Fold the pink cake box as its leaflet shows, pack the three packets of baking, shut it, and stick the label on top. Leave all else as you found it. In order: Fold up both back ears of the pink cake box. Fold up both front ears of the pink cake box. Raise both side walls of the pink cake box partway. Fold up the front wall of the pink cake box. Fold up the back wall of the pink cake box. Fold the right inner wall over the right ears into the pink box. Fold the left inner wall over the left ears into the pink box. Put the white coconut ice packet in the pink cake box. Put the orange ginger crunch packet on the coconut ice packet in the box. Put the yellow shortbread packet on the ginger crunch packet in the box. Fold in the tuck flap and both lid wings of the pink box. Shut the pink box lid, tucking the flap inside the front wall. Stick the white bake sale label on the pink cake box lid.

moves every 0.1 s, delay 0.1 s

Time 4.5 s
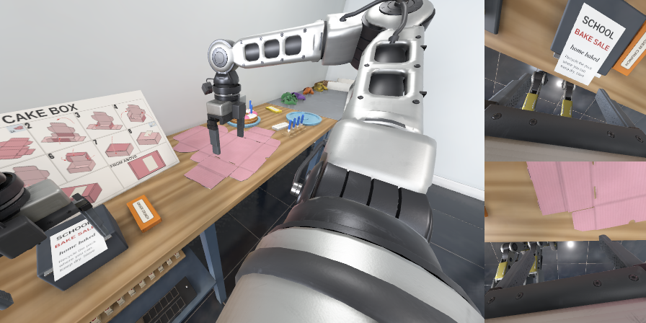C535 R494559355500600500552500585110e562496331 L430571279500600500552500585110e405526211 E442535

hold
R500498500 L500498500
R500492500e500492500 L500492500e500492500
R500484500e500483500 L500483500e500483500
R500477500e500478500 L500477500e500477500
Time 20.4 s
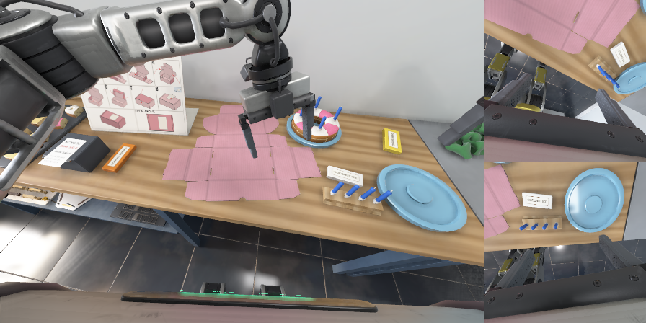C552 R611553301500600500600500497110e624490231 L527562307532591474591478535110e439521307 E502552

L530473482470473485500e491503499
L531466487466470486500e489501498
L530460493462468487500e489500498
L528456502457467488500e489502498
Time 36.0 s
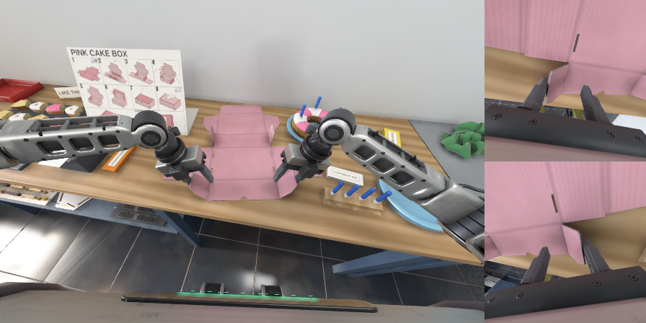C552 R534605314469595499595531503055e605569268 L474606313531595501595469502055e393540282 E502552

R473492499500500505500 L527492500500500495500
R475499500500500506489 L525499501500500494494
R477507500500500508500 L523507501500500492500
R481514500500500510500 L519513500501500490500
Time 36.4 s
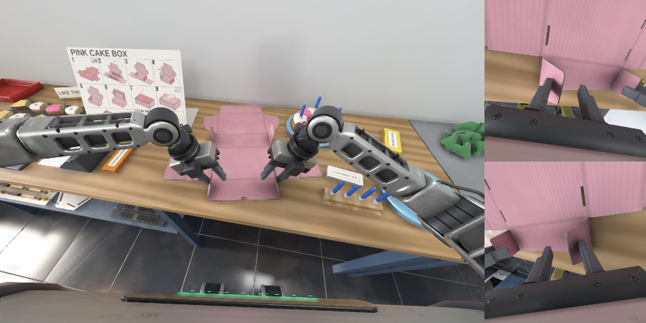C552 R523603314461592499592539503044e600572272 L485604313539592501592461502044e397541286 E502552

R486517500500500510500 L514517500501500490500e501511497
R490516500500500507500 L510517500500500492500
R494514500 L507514500
R497510499500500501500 L504510500
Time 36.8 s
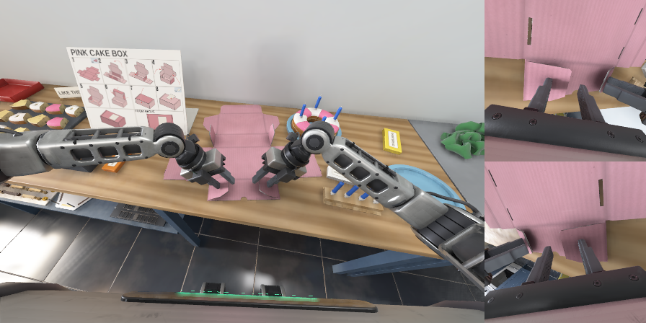C552 R517610313451587499587549503044e598576268 L491610313550587501587450502044e398546285 E502552

R499505500
R502492500500500497500e501493506 L498493500500500503500
R506475500500500492500 L494475500500500508500
R515459500500500487500 L485459500500500513500
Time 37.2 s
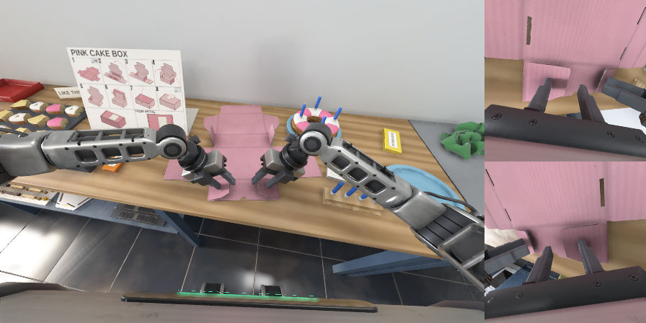C552 R518609313453588499588547503044e598577268 L491609313547588501588453502044e399547286 E502552

R525454500500500484500 L474453500500500516500
R535464506500500486505 L465464505499500515505
R541485515500500490500 L459485513499500511500
R543501522500500492505 L456501520499500508506
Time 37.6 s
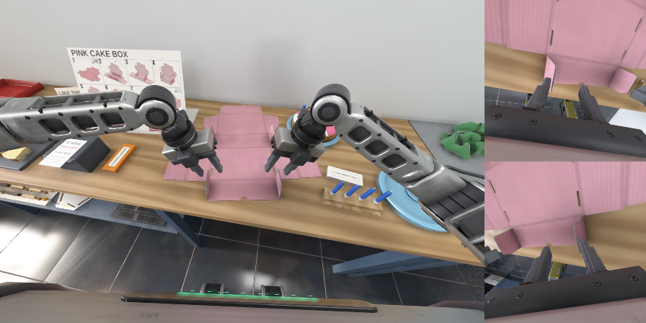C552 R529593315472596500596528503049e600567277 L479593314528596501596472502049e398536288 E502552

R543507525500500493500 L455507523500500507500
R541510526500500493505 L457510524500500507505e489494490
R539515526500500493500 L460515524500500506500
R535521526500500494506 L463520525500500506506
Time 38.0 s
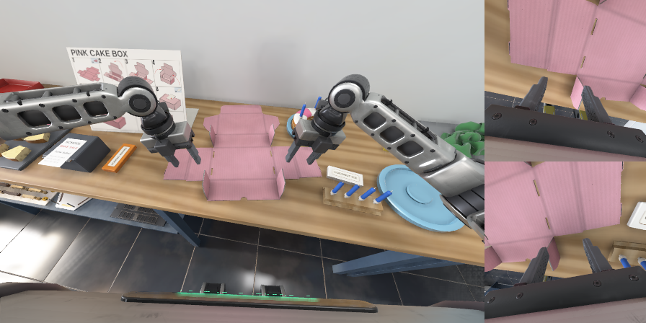C552 R547596326482598499598518503059e605562276 L461596324518598501598482502059e392533283 E502552

R532526527501500495500 L467526525500500506500
R530529527501500495505 L469530525500500506505
R529530526500500495500 L471530525500500505500
R522523520500500496500 L477523519500500504500
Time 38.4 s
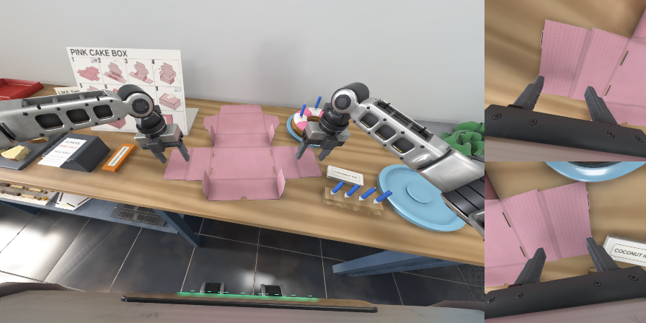C552 R561607337489599499599511503070e605561276 L446607334510599500599490502070e393535283 E502552

R510511510 L489511510
R502502502501500499500
L500499500
hold
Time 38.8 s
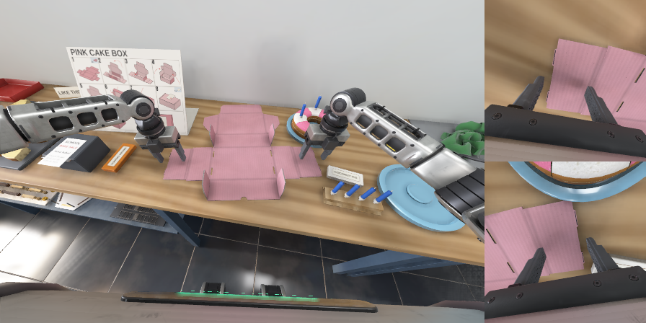C552 R565612341492600500600508503070e603561278 L442612338508600500600492502070e395538284 E502552

R499505500 L501505500
R498514500500501500500 L503514501
R494517500 L506517502
R490510500 L509509502
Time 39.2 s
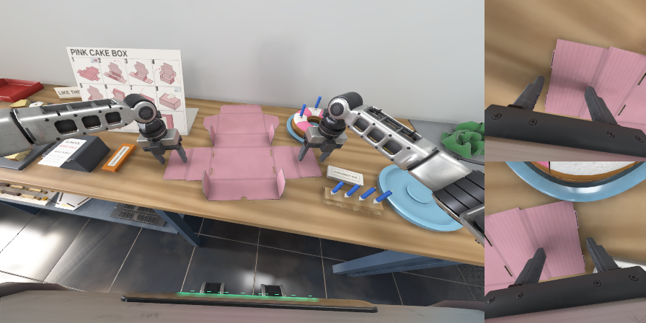C552 R565615341492600500600508502070e603562278 L443615339508600500600492502070e395539285 E502552

R490502498 L509502499
R491501496 L506501496
R495498495 L504498494
R496494496 L502494495
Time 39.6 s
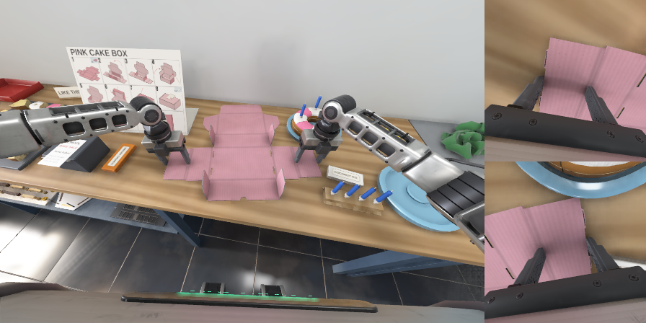C552 R562616340493600500600507502071e602564278 L445616338506600500600494502071e397540286 E502552

R495488498 L504488499
R494481500 L506481500e499490501
R490477500 L510477500
R486475499 L514475500
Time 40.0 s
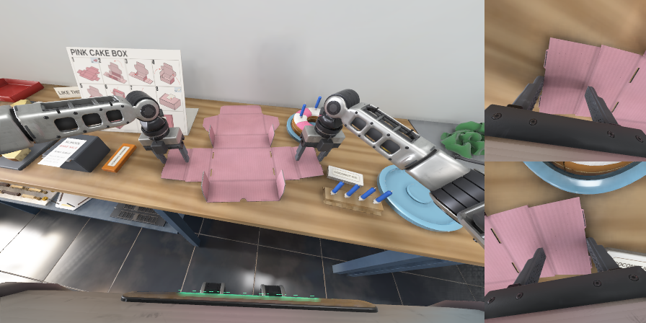C552 R561611340493600500600507502071e602563278 L445611337506600500600494502071e396538285 E502552

R481477499 L519477500
R477479499 L523479500
R488488500 L512488500500501497500
R509502500500499504500 L491501500500501496500
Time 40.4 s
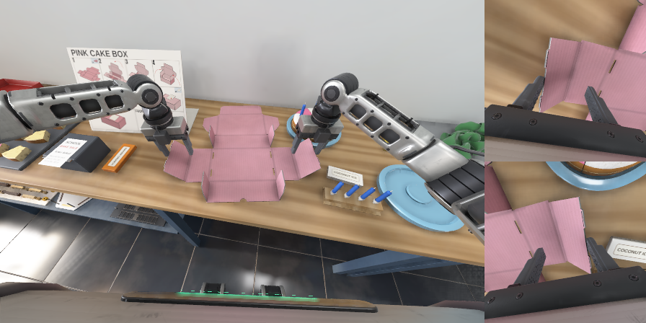C552 R555601339493600500600507502071e600560282 L452601338506600500600494502071e397535287 E502552

R524516501500500505500e516500486 L476515500500500496500
R525526500 L475526499500500496500
R517529500500500503500 L483530499500500497500
R507527500 L493527500500500498500
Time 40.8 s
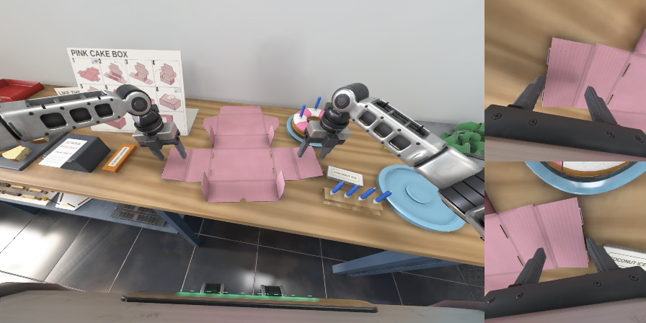C552 R563609339489599500599511502070e604561278 L443609337512599500599488502070e393537283 E502552

R498516501500500503500 L503516500501500497500
R489503500500500505500 L511503500501500495500
R486490500500500506500 L513490500500500494500
R487481500500500506500 L513481501500500494500
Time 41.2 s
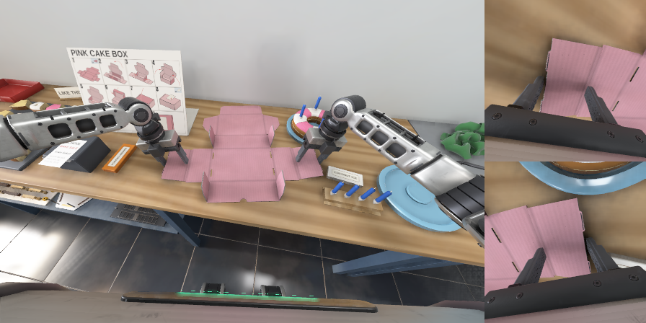C552 R561613339482598499598518502071e604563276 L445613337518598500598482502071e393540282 E502552

R486478500500500505500 L515478501500500495500e498491500
R481480499500500504500 L520479500500500496500e502490505
R477484500 L523484500e506494508
R475488500500500499500 L524489500500501501500
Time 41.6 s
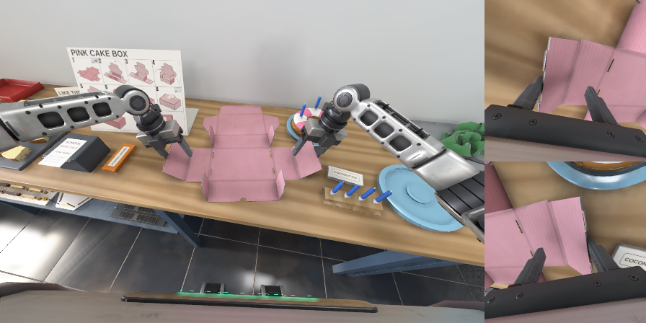C552 R556605339477597500597523502070e604562277 L451605338523597501597477502070e393537283 E502552

R475496499500500495500 L524497500500501505500
R478506499500500491500 L523506500500500509500
R483518499500500491500 L518517500500500509500
R489529500500500494500 L511528501500500506500
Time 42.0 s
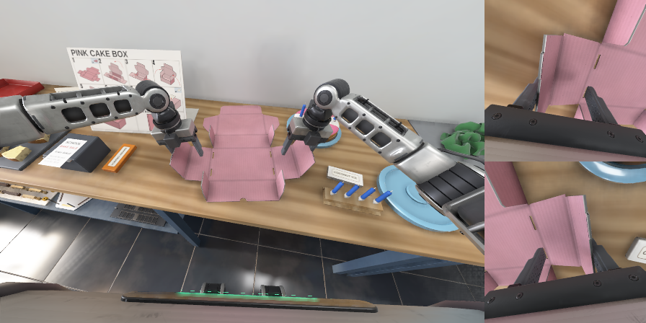C552 R546606339486599500599514502070e598562282 L460606338514599501599486502070e399537289 E502552

R493529500500500497500 L506529500500500503500
R494519500 L505520500
R495506500 L504506500
R497495500 L503495500
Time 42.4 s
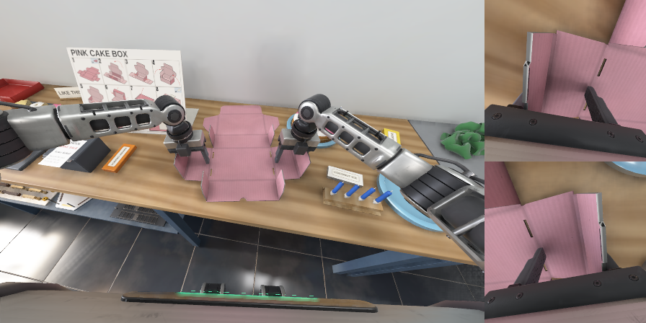C552 R544615339490599499599510502070e593566283 L463615338510599501599490502070e404541292 E502552

R497487500 L504486500
R495480500 L506480500
R491476500 L509477500
R487475500 L513475500e505488506
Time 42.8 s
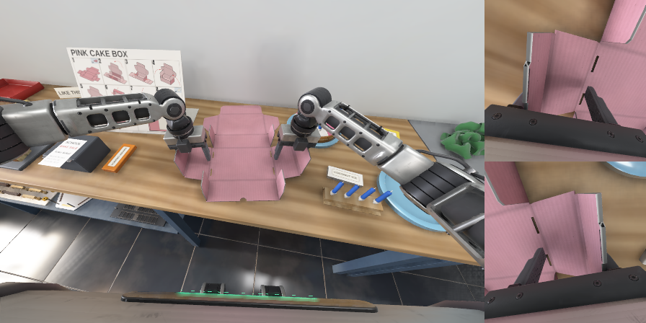C552 R542609339490600500599510502070e593565284 L465609338510599501599490502070e405540292 E502552

R482476500 L518477500e508487508
R479479500 L521479501
R475482500e486492512 L525482501
R472486499 L528485501
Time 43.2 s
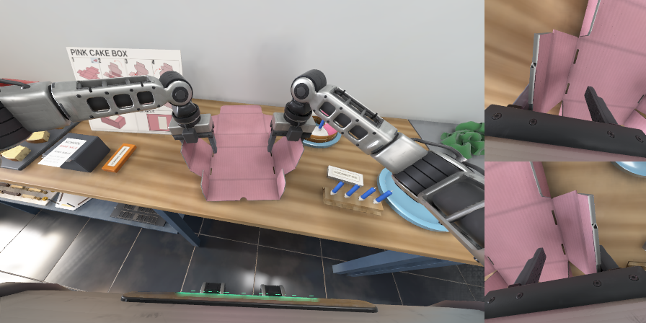C552 R534599339490600500599510502070e589562288 L472600338510599501599490502070e408535296 E502552

R484493499 L516493500
R509501500 L491501499
R530506501 L470506499
R538509501 L462509499
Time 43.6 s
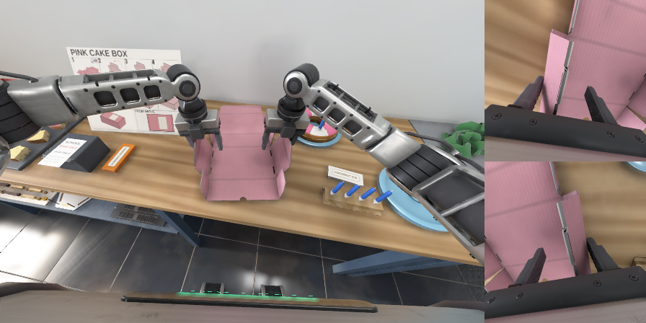C552 R534598339490600500599510502070e589560289 L472598338510599501599490502070e408534296 E502552

R532508500 L469508500
R516504500 L484504500
hold
R500500500500500500500
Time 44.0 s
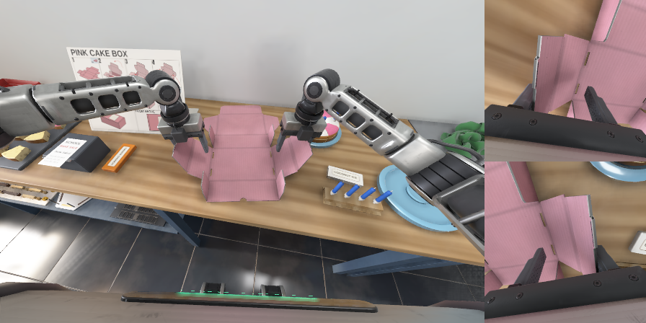C552 R542600339490599500599510502070e594561286 L464600338510599501599490501070e403535292 E502552

hold
R503490499 L497491501
R509471497500500499500e509482504 L492474503500500501500
R512458494502500498497e518468505 L491463507500500502497
R510457489503500497500e521465502 L493463511500500502500
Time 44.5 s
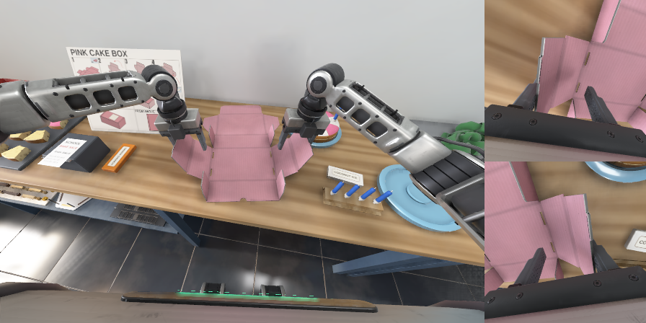C552 R544595338490600500599510502070e596558286 L463595338510600501600490502070e402533292 E502552

R503471481506501498490e521477495 L498472518500500502495
R492490471511501499500 L504483526501500502500
R485506463515501499493 L511496532502500502492
R483511462516501500500 L515506536502500501500e530498518
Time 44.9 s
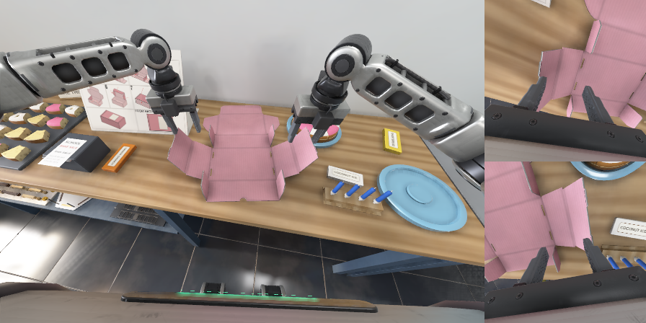C552 R545582331493599510600506502060e605548284 L462583346507600501600493502062e406527295 E502552

R483513464516501500493 L518513536503500500493
R482516468516501500500 L518516534503500501500
R482521478516501500494 L518522526503500501493
R483529492516501500500 L518531515503499501500
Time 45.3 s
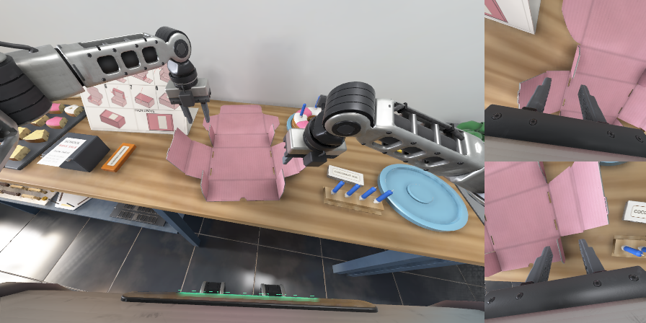C552 R538587315495594534600505501046e608554278 L469586361506600504600494501047e420528302 E502552

R487526500512500500500 L514529506
R493513501506500500500 L507515502502500500500
hold
L500500499
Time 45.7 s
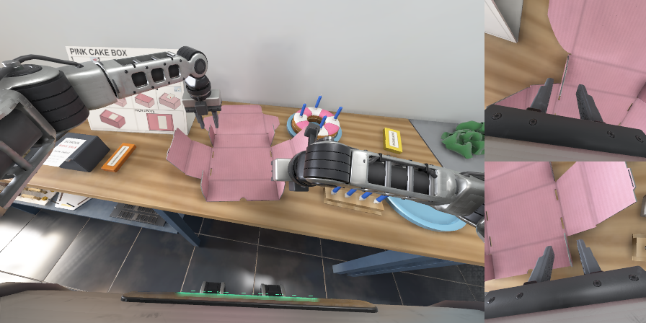C552 R533596313495587550600505501040e606561276 L474596365505600507600495502040e427533304 E502552

hold
R501507502504500500488 L500508501500500500488
R500519504510500500500 L500521502
R500522503511500500482e502509487 L500524502499501500484
